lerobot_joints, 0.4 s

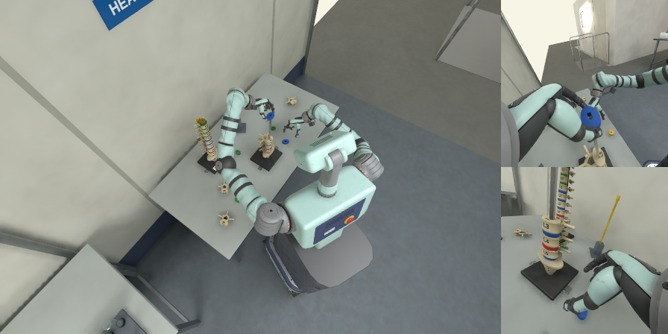R joints 38 42 -10 101 104 -90 32, 523 -168 853, -25 42 -87, 82 56 4, 41, tips 13 3 105, 12 76 105, 6 36 62. L joints 91 29 -27 71 137 -111 45, 522 -25 1105, -51 -27 -82, -44 90 -2, 27, tips 13 -12 104, 12 -65 105, 5 -38 53. Torso joints 178. Base. Camera -125 395 2056, 42 -19 -89, -48 -88 -4
{"right_j1.pos": 38.5, "right_j2.pos": 41.8, "right_j3.pos": -10.4, "right_j4.pos": 100.8, "right_j5.pos": 103.6, "right_j6.pos": -89.8, "right_j7.pos": 32.3, "right_grip.pos": 50, "right_thumb_x.pos": 13.2, "right_thumb_y.pos": 2.9, "right_thumb_z.pos": 104.5, "right_index_x.pos": 12.3, "right_index_y.pos": 75.7, "right_index_z.pos": 105.2, "right_middle_x.pos": 5.5, "right_middle_y.pos": 36.4, "right_middle_z.pos": 62.0, "left_j1.pos": 90.8, "left_j2.pos": 28.7, "left_j3.pos": -27.0, "left_j4.pos": 70.8, "left_j5.pos": 137.1, "left_j6.pos": -111.1, "left_j7.pos": 45.2, "left_grip.pos": 33, "left_thumb_x.pos": 13.3, "left_thumb_y.pos": -11.7, "left_thumb_z.pos": 104.4, "left_index_x.pos": 12.3, "left_index_y.pos": -64.8, "left_index_z.pos": 105.2, "left_middle_x.pos": 5.1, "left_middle_y.pos": -37.6, "left_middle_z.pos": 52.9, "t1.pos": 178.3, "forward.pos": 0.0, "left.pos": 0.0, "turn_left.pos": 0.0}

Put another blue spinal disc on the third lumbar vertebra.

{"right_j1.pos": 38.5, "right_j2.pos": 41.8, "right_j3.pos": -10.4, "right_j4.pos": 100.8, "right_j5.pos": 103.6, "right_j6.pos": -89.8, "right_j7.pos": 32.3, "right_grip.pos": 50, "right_thumb_x.pos": 13.1, "right_thumb_y.pos": 3.3, "right_thumb_z.pos": 104.5, "right_index_x.pos": 12.3, "right_index_y.pos": 75.6, "right_index_z.pos": 105.2, "right_middle_x.pos": 5.5, "right_middle_y.pos": 36.2, "right_middle_z.pos": 61.1, "left_j1.pos": 89.3, "left_j2.pos": 28.7, "left_j3.pos": -27.0, "left_j4.pos": 72.0, "left_j5.pos": 136.2, "left_j6.pos": -110.4, "left_j7.pos": 44.6, "left_grip.pos": 14, "left_thumb_x.pos": 13.6, "left_thumb_y.pos": -20.0, "left_thumb_z.pos": 103.5, "left_index_x.pos": 13.1, "left_index_y.pos": -56.9, "left_index_z.pos": 104.1, "left_middle_x.pos": 5.1, "left_middle_y.pos": -37.6, "left_middle_z.pos": 52.8, "t1.pos": 178.4, "forward.pos": 0.0, "left.pos": 0.1, "turn_left.pos": 0.0}
